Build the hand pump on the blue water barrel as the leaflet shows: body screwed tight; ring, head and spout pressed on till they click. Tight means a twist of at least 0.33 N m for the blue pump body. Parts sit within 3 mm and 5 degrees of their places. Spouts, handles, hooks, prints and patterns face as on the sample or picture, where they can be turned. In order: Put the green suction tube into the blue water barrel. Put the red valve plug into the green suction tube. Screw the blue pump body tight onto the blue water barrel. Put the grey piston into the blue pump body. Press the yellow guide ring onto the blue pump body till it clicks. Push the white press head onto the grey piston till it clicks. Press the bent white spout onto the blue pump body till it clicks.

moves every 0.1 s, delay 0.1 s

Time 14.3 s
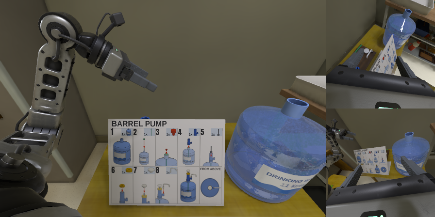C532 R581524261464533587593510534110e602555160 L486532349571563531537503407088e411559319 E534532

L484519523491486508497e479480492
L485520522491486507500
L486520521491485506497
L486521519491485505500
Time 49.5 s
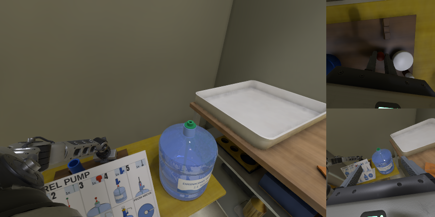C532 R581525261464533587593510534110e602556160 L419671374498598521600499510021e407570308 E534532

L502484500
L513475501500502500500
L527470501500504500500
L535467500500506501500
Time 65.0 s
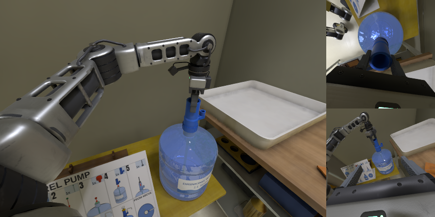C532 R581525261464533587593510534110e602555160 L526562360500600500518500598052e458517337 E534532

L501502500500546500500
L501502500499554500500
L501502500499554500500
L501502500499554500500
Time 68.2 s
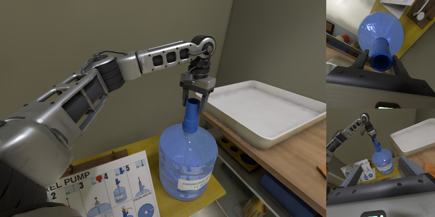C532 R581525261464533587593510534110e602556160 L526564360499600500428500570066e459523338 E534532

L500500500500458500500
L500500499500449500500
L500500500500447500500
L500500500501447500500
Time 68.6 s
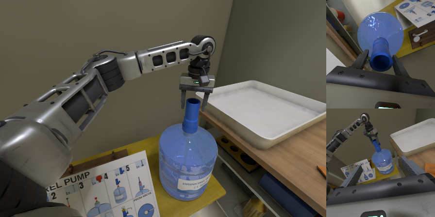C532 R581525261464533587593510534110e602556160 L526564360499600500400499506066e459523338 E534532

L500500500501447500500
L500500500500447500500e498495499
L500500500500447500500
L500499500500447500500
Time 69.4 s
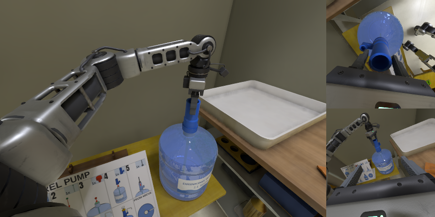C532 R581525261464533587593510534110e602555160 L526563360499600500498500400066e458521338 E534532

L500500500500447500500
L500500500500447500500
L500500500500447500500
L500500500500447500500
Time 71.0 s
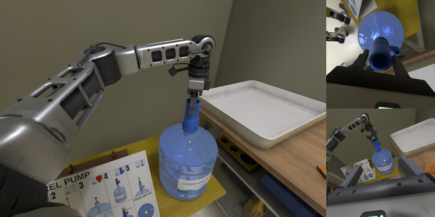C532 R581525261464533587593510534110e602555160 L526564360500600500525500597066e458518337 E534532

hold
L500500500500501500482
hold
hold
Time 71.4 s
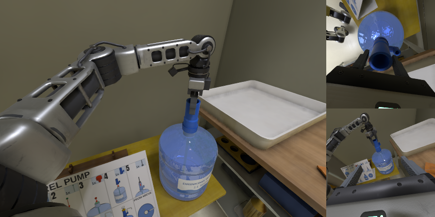C532 R581525261464533587593510534110e602555160 L526564360500600500526500597052e458518337 E534532

hold
L500500500500504500500
L500500500500522500500
L500500500500542500500
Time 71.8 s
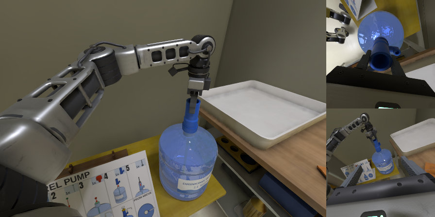C532 R581525261464533587593510534110e602555160 L526564360500600500539500592052e458518337 E534532

L500500500500551500500
L500500500500553500500
L500500500500553500500
L500500500500553500500
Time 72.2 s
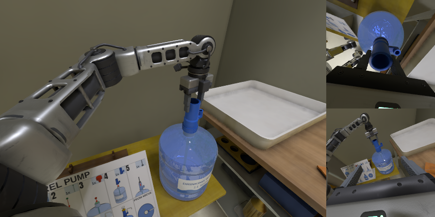C532 R581525261464533587593510534110e602555160 L526564360500600500593500537052e458519337 E534532

L500500501500553500500
L501500501500553500500
L501500501500553500500
L501500501500553500500e501498500
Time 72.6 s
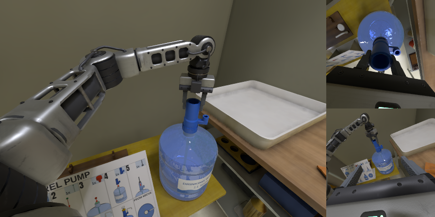C532 R581525261464533587593510534110e602555160 L525564360500600500591500458052e458521338 E534532

L501500500500553500500
L501500500500553500500
L502500500499553500500
L502500500499553500500
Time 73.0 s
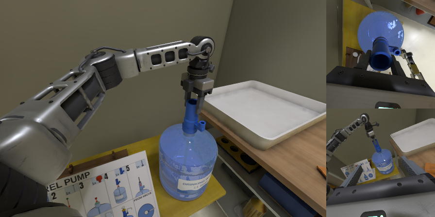C532 R581525261464533587593510534110e602556160 L525564360500600500533500405052e458521338 E534532

L502500500499553500500
L502500500499553501500
L502500499499553501500
L502500499499553500500
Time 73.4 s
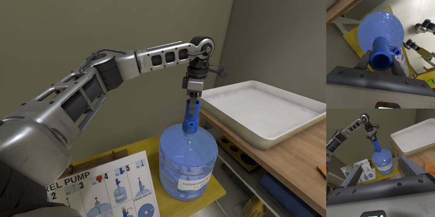C532 R581525261464533587593510534110e602556160 L525564360500600500454500411052e458522338 E534532

L502500499499553500500
L502500499499550501500
L502500499499531501500
L501500498500511501500
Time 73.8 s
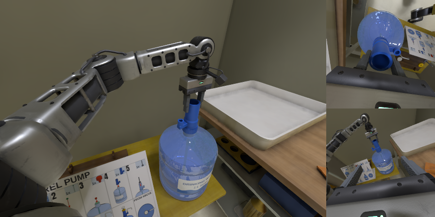C532 R581525261464533587593510534110e602556160 L525565360500600500409500458052e458523338 E534532

hold
hold
L501500499499522501500
L501500499499545501500
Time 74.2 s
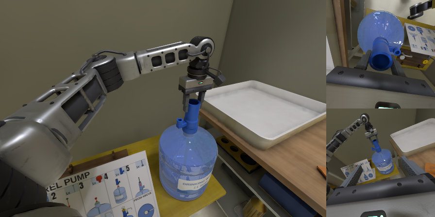C532 R581525261464533587593510534110e602556160 L525565360500600500404500472052e458523338 E534532

L501500498500552501500
L501500498500553501500
L501500498499553501500
L500500499500549501500e500496499
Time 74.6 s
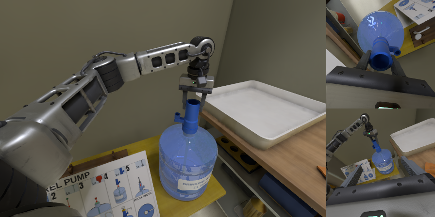C532 R581525261464533587593510534110e602556160 L526565360500600500413500549052e458524338 E534532

L500500499500531501500
L500500499500511501514
hold
hold
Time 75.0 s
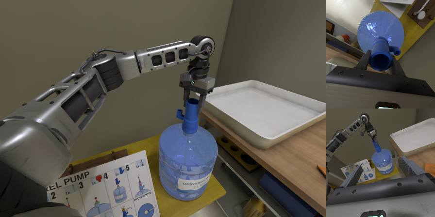C532 R581525261464533587593510534110e602555160 L526564360500600500430500571066e458522338 E534532

hold
hold
L500500500
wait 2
L500500500500478500500
L500500500500455500500
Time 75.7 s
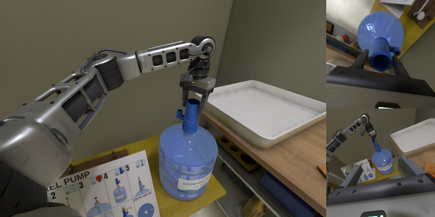C532 R581525261464533587593510534110e602555160 L526564360499600500427499568066e459522338 E534532

L500500500500448500500
L500500500500447500500
L500500500500447500500
L500500500501447500500
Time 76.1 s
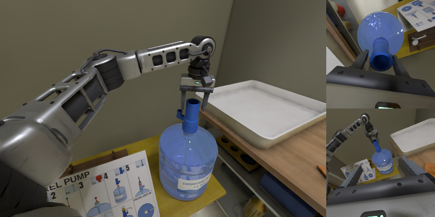C532 R581525261464533587593510534110e602555160 L526564360499600500400499496066e459522338 E534532

L500500500501447500500
L500500500500447500500
L500500500500447500500
L500500500500447500500
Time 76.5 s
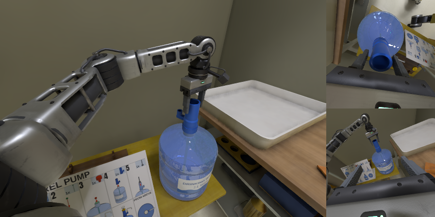C532 R581525261464533587593510534110e602555160 L526564360499600500434499425066e459522338 E534532

L500500500500447500500
L500500500501447500500
L500500500501447500500
L500500500500447500500e500496500
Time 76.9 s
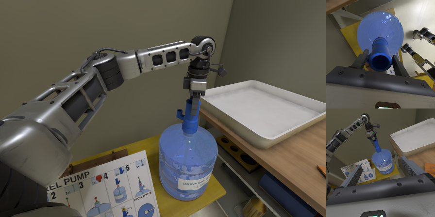C532 R581525261464533587593510534110e602555160 L526564360499600500519500402066e458521338 E534532

L500500500500447500500
L500500500500447500500
L499501500500447500500
L500500500500447500500
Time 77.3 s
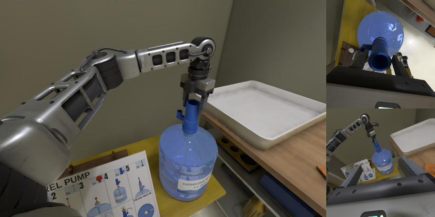C532 R581526261464533587593510534110e602556160 L526565360500600500578500437066e458521338 E534532

L500500500500447500500
L500500500500447500500
L500500500500447501500e501496499
L500500500500447501500
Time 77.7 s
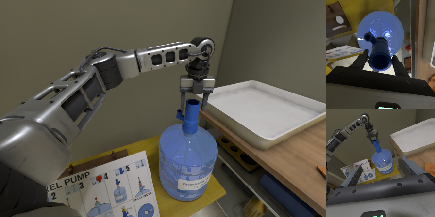C532 R581526261464533587593510534110e602556160 L526565360500600499599500513066e458520337 E534532

L500499500501447500500
L500499500501447500500
L500500500500447500500
L500501500500451500500
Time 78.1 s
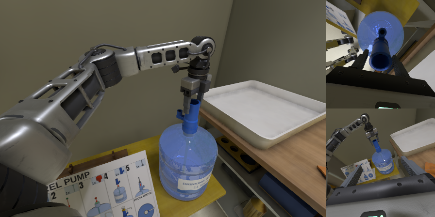C532 R581525261464533587593510534110e602555160 L526564360500600500559500581066e458519337 E534532

L500500500500470500500
L500500500500490500500
L500500500
hold
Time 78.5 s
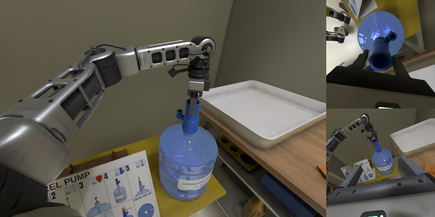C532 R581525261464533587593510534110e602555160 L526564360500600500526500597066e458519337 E534532

L500500500500500500482
hold
hold
hold
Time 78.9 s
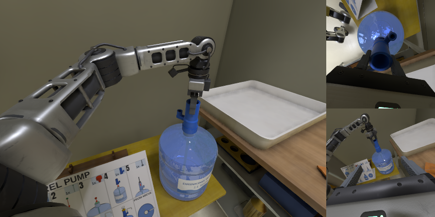C532 R581525261464533587593510534110e602555160 L526564360500600500526500597052e458519337 E534532

L500500500500504500500
L500500500500521500495
L500500500500540500500
L500500500500548500500
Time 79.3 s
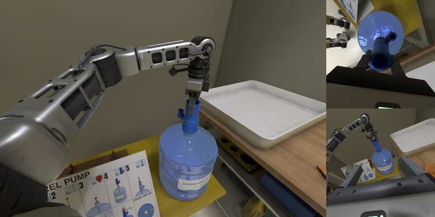C532 R581525261464533587593510534110e602555160 L526564360500600500555500584052e458519337 E534532

L500500500500549500500
L500500500500550500500e500498500
L500500500499550500500
L500500500499550500500
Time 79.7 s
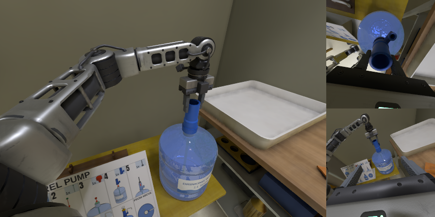C532 R581525261464533587593510534110e602556160 L526565360500600500597500524052e458519338 E534532

L501500500499550500500
L501500500499549500500
L501500500499547500500
L501500500499538500500
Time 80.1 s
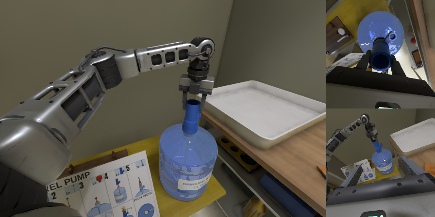C532 R581525261464533587593510534110e602556160 L525565360500600500588500452052e458521338 E534532

L501500500499526501500
L501500500499514501500
hold
L501500500500503500500
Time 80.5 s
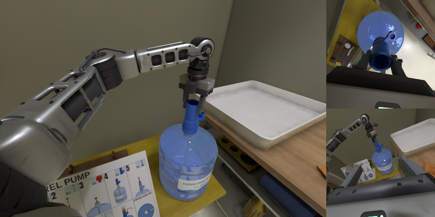C532 R581525261464533587593510534110e602556160 L525565360500600500575500434052e458521338 E534532

hold
hold
L501500500500503500514
hold
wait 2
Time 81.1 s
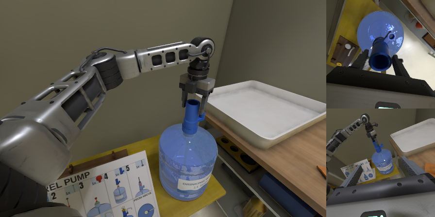C532 R581525261464533587593510534110e602556160 L526565360500600500574500433066e458521338 E534532

L500499500
L500493500
L499485499
L494482495
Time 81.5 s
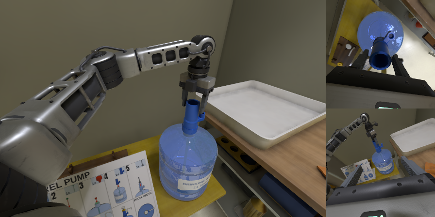C532 R581525261464533587593510534110e602556160 L525562360500600500574500432066e458520337 E534532

L487485491501500500497
L475503487
L464522485501501499500
L457529487501502498500
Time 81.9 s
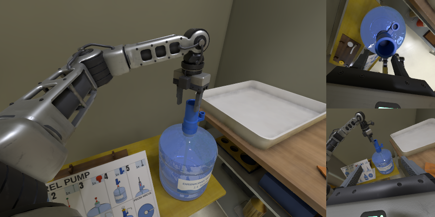C532 R581525261464533587593511535110e602556160 L515563355500600502573501432063e446521337 E534532

L454527490502503497496
L453525492503503497500
L453524493503503497500
L452523495502504497500
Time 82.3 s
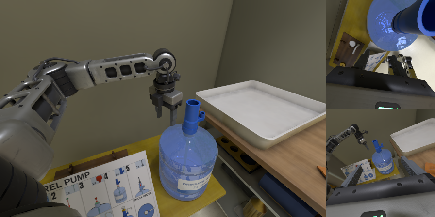C532 R581525261464533587593510535110e602556160 L494574351505600506570500429059e422528331 E534532

L451522497503504497496
L451521498503504497500
L451521498503504496497
L451521499503503496500
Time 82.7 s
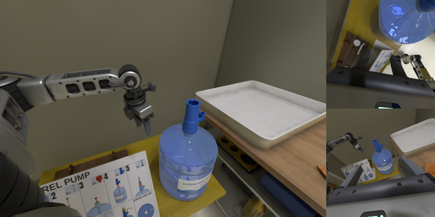C532 R581525261464533587593511535110e602556160 L473584349512599510565500424052e400531316 E534532

L450520499503503496500
L451520498503504496500e468501454
Re500500500 L451520497503504497496e474502453
L451521496503504497500e479501454
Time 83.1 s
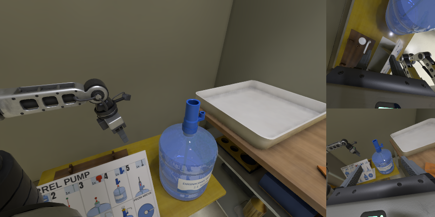C532 R581525261464533587593511534110e602555160 L451593348518597514561500421048e385532295 E534532

L452522495503504496500e483499456
L452524493502503497500e487499461
L453523493502503497495e491499464
L453524492502504497500e493499468
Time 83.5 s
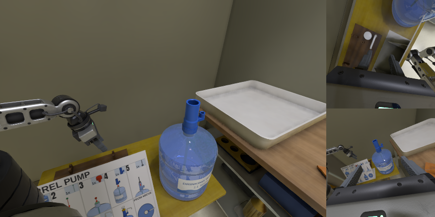C532 R581525261464533587593510534110e602555160 L430603346524596517557500418043e380531277 E534532

L453525490502504497500e495502471
Re500500500 L454525489502503497500e498506475
L455525488502503497496e499509479
L456525487502504497500e500512482
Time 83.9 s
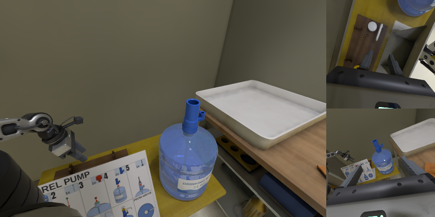C532 R581525261464533587593510534110e602555160 L409614341530594518553500415039e379534266 E534532

L456526487502504498500
R500500500 L456527486502503498500
L456528484502503498496
L457527483501503498500e503523494
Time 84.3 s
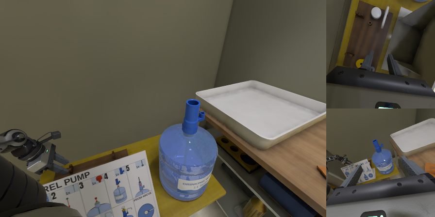C532 R581525261464533587593511534110e602556160 L390626334535592519549500413035e379541261 E534532

L458527483501503498500e504525498
L461526484501503498500e505524502
L465524485501503499500
L473518488501502500500
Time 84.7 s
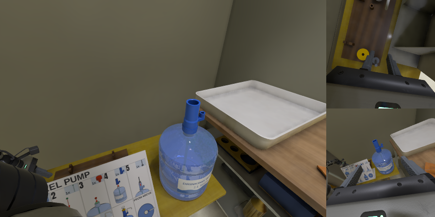C532 R581525261464533587593510534110e602555160 L373637327539590519545500411035e381551261 E534532

L481512492500501500497
L490506496500501500500
L497502499
hold
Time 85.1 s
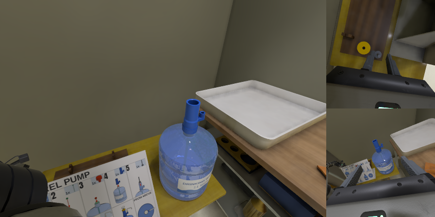C532 R581525261464533587593510534110e602555160 L368641325539590519543500410032e382555263 E534532

hold
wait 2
L500505500
L499510501
L499514501
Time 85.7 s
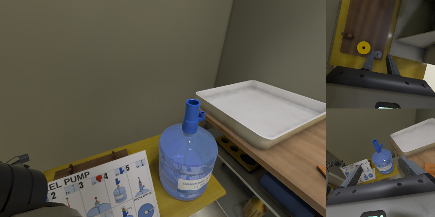C532 R581525261464533587593510534110e602555160 L368642324539590519544500410032e383556264 E534532

L500516500e506516506
L500516500e508520505
L500515500e508519505
L500512500e506515505
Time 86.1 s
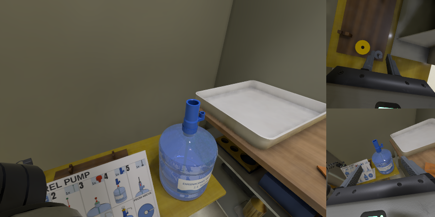C532 R581525261464533587593510534110e602555160 L367649325539590519543500410032e386564267 E534532

L500510500e505510505
L500506500500500500500e503506503
hold
hold
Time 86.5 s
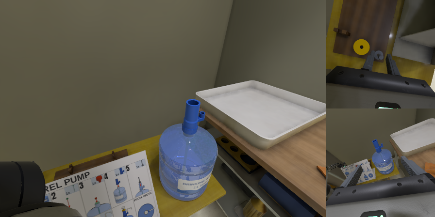C532 R581525261464533587593510534110e602555160 L368653325539590519543500410032e388567268 E534532

hold
L499499500500500500477
hold
L500500500
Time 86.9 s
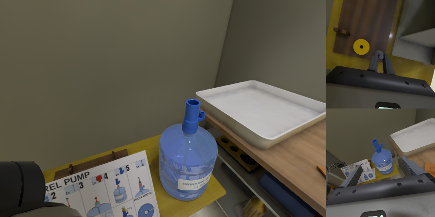C532 R581525261464533587593510534110e602555160 L367653325539590519543500410012e387567268 E534532

hold
L500499500
L500493500500500500497
L501485502
L508476509
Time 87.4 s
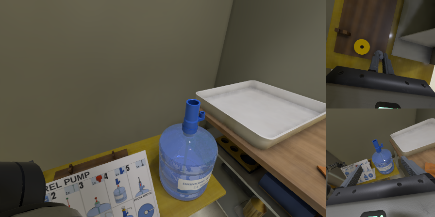C532 R581525261464533587593510534110e602555160 L368649325539590519543500410012e386564266 E534532

L516468517
L523465522
L528465524500499500500
L531465523e494482498
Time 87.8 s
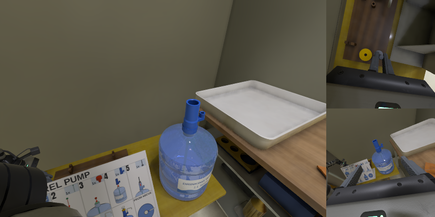C532 R581525261464533587593510534110e602555160 L377635334539590519544500410012e382555263 E534532

L533465520500499499500e496485497
L534465517500498499500e496485497
L535465515e496485499
L536464513500499500500e497487500
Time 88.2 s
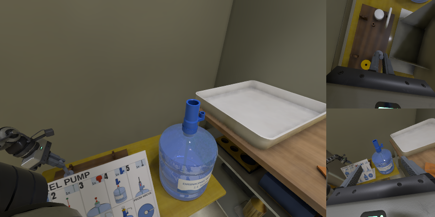C532 R581525261464533587593510534110e602555160 L392619342539590520546500411012e380548263 E534532

L537464512500498500500
L537465511
L538466510500498499500
L538466508500497499500e499493507
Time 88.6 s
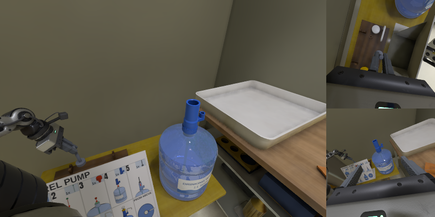C532 R581525261464533587593510534110e602555160 L408603347538590521548500412012e379542264 E534532

L538465507e500496510
L539465506500498500500
L539466505500498500500
L539466504500498499500
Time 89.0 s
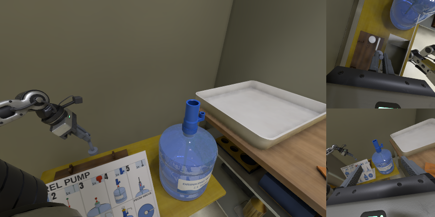C532 R581526261464533587593510534110e602556160 L425588349537590522551500414012e379540270 E534532

L539466504500497499500
L540466504e503497525
L540466503500498500500e505498529
L540466503500497500500e507495532
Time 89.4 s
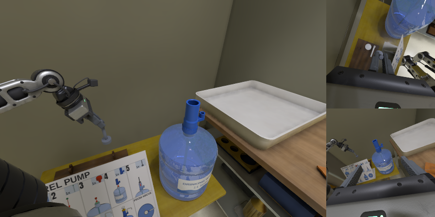C532 R581525261464533587593510534110e602555160 L443573351537590524554500416012e381537281 E534532

L540467502500497500500e510493535
L540467503500498499500
L541468503500498499500
L541469503500497500500
